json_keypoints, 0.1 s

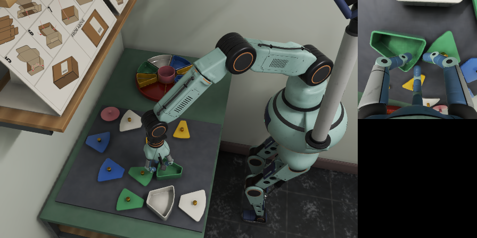R 496 369 50, 0 1 -100, 100 0 0, 27, tips 0 -21 146, 18 11 146, -18 11 147. Base. Camera 265 1047 1177, 14 -63 -77, -98 -21 0
{"arm": {"points": [495.7, 367.9, 169.9, 472.4, 369.2, 50.0, 519.0, 369.1, 49.9], "thumb": [0.0, -21.2, 146.4], "index": [18.5, 11.1, 146.2], "middle": [-18.3, 10.7, 146.5]}, "base": [0.0, 0.0, 0.000]}

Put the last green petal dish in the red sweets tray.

{"arm": {"points": [495.4, 367.7, 159.9, 472.3, 369.3, 39.9, 519.1, 369.1, 40.0], "thumb": [0.0, -21.4, 146.5], "index": [18.4, 11.8, 145.4], "middle": [-18.3, 11.1, 146.8]}, "base": [0.0, 0.2, 0.000]}
